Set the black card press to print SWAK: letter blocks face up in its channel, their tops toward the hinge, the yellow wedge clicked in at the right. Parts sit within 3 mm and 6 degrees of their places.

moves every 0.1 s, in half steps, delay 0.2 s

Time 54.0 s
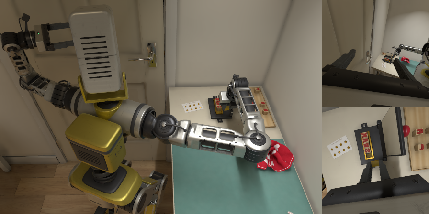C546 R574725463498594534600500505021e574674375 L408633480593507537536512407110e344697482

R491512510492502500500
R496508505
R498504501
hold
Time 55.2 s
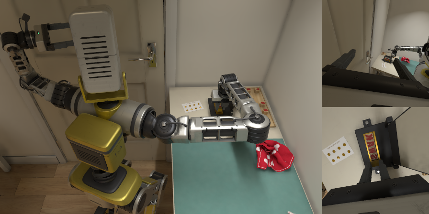C546 R568733469500598520600500501021e576669387 L408633480593507537536512407110e344697482

R500520500
R501520498
R501522498
hold
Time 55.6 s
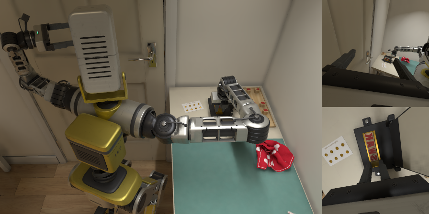C546 R568736469500598521600500502021e576670387 L408633480593507537536512407110e344697482

hold
R501512498
R501504498
R501498498
R501492498
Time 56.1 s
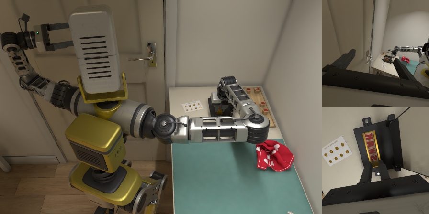C546 R568736469500598521600500502021e576670387 L408633480593507537536512407110e344697482

R501490498
hold
R501492498
R501494498
hold
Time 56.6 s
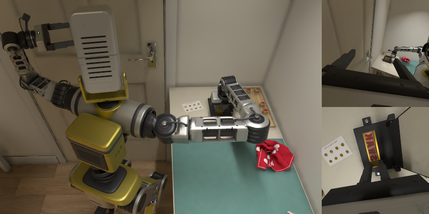C546 R568736469499598521600500502021e576670387 L409633481593507537536512407110e344697482

hold
R501494498498502499515
hold
R501494498500500500500
hold
R500496500
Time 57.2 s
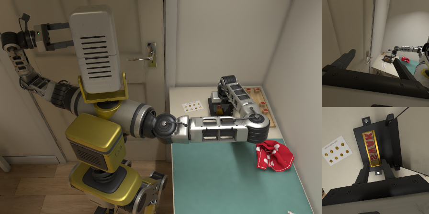C546 R568735469500598520600500501036e576670387 L408633480593507537536512407110e344696482

R500488500
R498474499
R496458499502500501500
R490442493506500500500
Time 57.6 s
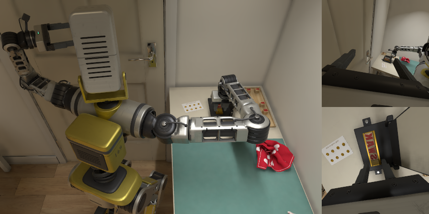C546 R568734469500598520600500501036e576670387 L408633480593507537536512407110e344697482

R480430482513500500500
R471428470513500500500
R463438462
R462454459498500499500
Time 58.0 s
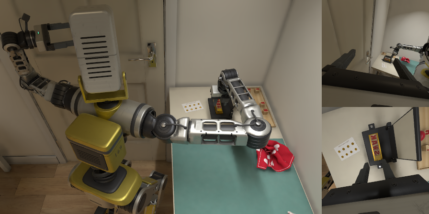C546 R565721466500596526600500501036e575670382 L408633480593507537536512407110e344697482

R467468463489500501500
R478480470487500502500
R485488481489500501500
R491494489
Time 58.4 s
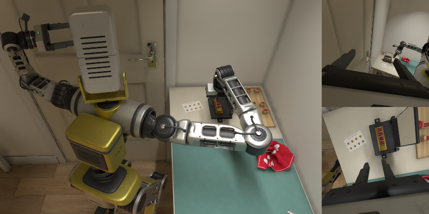C546 R558711458500597524600500501036e574671376 L408633480593507537536512407110e344697482

hold
hold
hold
hold
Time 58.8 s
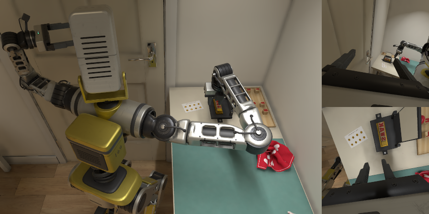C546 R556710456500598521600500501036e574670376 L408633480593507537536512407110e344697482

hold
hold
hold
hold
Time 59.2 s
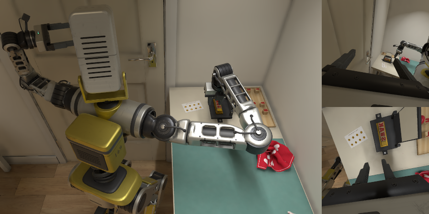C546 R556710456500598521600500501036e574670376 L408633480593507537536512407110e344697482

hold
hold
hold
hold
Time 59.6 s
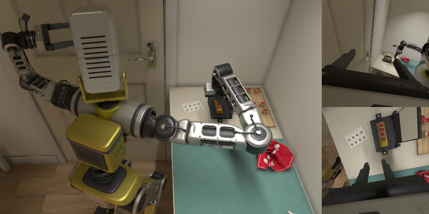C546 R556710456500598521600500501036e574670376 L408633480593507537536512407110e344697482

done
